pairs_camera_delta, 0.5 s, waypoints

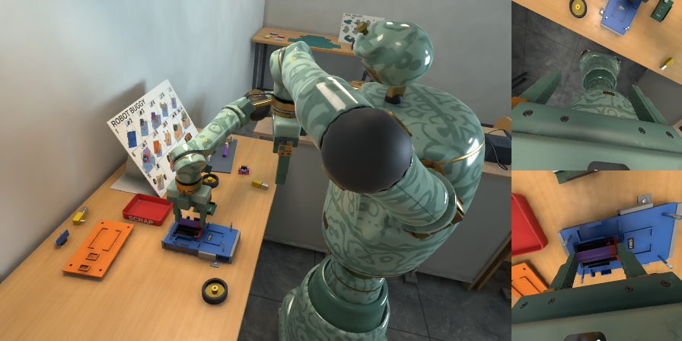R -188 142 904, -9 81 58, 97 19 -12, 64. L 51 -18 691, -9 81 57, 1 -58 82, 110. Base. Camera 728, 9 -81 -57

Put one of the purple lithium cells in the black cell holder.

R: position x=-1 y=+3 z=+5 rotation rx=+0.0 ry=+0.1 rz=+0.0 grip=-10 | L: position x=+0 y=+0 z=+0 | base forward=+0 left=+0 turn_left=+0.0
